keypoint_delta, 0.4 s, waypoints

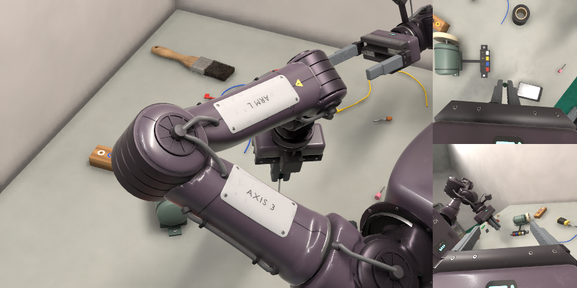R 254 756 1075, -84 7 -54, -49 35 80, 110. L 115 852 888, -5 96 27, 99 2 11, 9. Base. Camera 1785, 0 66 75, 100 0 0

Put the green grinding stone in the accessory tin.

R500500500500500500500500500 L598552454508504484516505492 B500500500
